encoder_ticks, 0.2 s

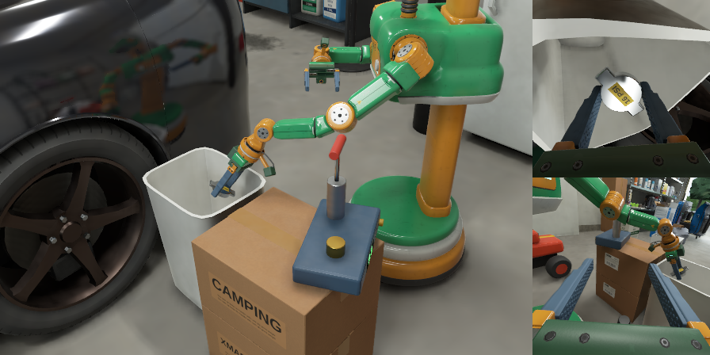R joints -14 38 9 105 -55 84 -87, 270 -100 586, 6 100 -7, 100 -6 3, 80. L joints 50 14 -38 42 -154 48 166, 576 193 420, 58 1 -81, 42 85 31, 54. Torso joints 418. Camera 403 1425 1294, 3 -83 -56, -100 -1 -5
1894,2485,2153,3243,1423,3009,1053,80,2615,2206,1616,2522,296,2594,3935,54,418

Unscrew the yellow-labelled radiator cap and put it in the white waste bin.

1895,2485,2153,3243,1423,3009,1053,80,2605,2204,1615,2519,296,2577,3931,45,418
